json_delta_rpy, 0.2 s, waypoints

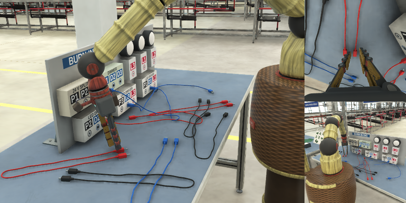R 707 143 43, -18 -9 -98, 41 -91 1, 30. Camera 572 1162 558, 1 -94 -35, -100 1 -4

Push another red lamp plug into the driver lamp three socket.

{"arm": {"position": {"x": 1.3, "y": 0.9, "z": -14.4}, "rotation": {"roll": -0.4, "pitch": -0.4, "yaw": 0.5}}}
